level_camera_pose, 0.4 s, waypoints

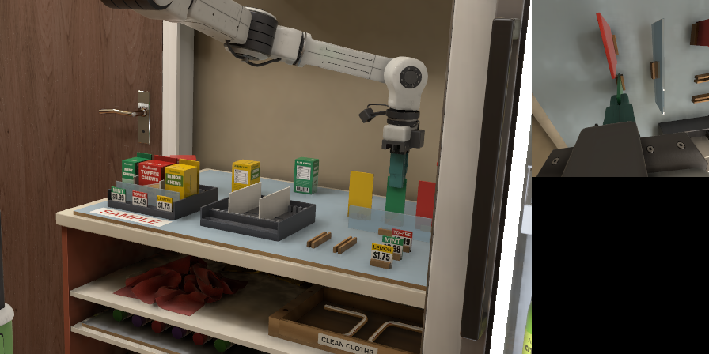R 293 330 1475, 0 100 1, -49 0 -87, 3. Base. Camera 436, 1 22 98, 100 -4 0
R573583619500600501451500413003 B500500500

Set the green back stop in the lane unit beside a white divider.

R573579619500600501451501413000
